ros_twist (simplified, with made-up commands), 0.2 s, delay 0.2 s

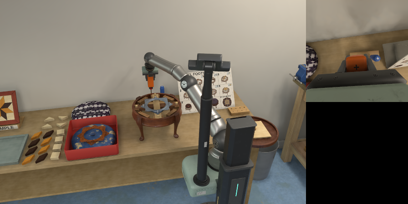R 736 294 262, 42 -3 -91, -7 -100 0, 42. Base. Camera -1092 526 1224, 84 -11 -53, -16 -99 -5

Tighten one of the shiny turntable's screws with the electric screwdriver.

twist: {linear: {x: -0.087, y: -0.014, z: 0.164}, angular: {x: 0.00, y: 0.00, z: -0.25}}
gripper: {position: 0.032}
cmd_vel: {linear: {x: 0.000, y: 0.000}, angular: {z: 0.00}}
